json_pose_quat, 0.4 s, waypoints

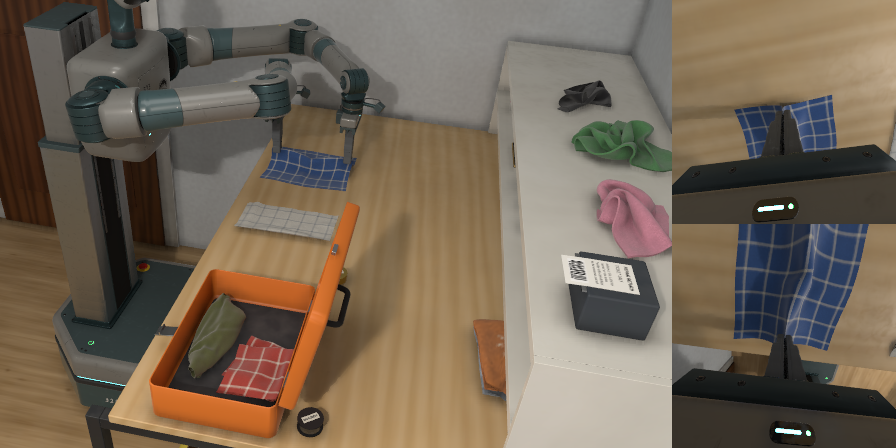R 418 226 54, 0 0 -100, -1 -100 0, 3. L 647 222 54, -1 0 -100, -1 -100 0, 3. Base. Camera 875 -1581 1068, -11 81 -57, 98 18 6
{"right": {"position": [0.418, 0.226, 0.054], "rotation": [0.000, 1.000, -0.003, 0.001], "gripper": 0.003}, "left": {"position": [0.647, 0.222, 0.054], "rotation": [0.002, 1.000, -0.005, -0.003], "gripper": 0.003}, "base": [0.000, 0.000, 0.000]}

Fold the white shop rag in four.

{"right": {"position": [0.416, 0.217, 0.092], "rotation": [0.001, 1.000, -0.003, 0.000], "gripper": 0.006}, "left": {"position": [0.649, 0.215, 0.093], "gripper": 0.005}}
